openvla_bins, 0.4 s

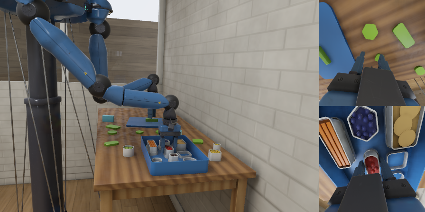R 43 205 1110, -4 98 18, 98 0 21, 46. L -47 61 1466, -4 98 18, -35 15 -92, 42. Base. Camera 434, 4 -98 -18

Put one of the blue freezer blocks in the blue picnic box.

129 118 126 128 128 128 116 128 128 128 128 128 128 115 128 128 128
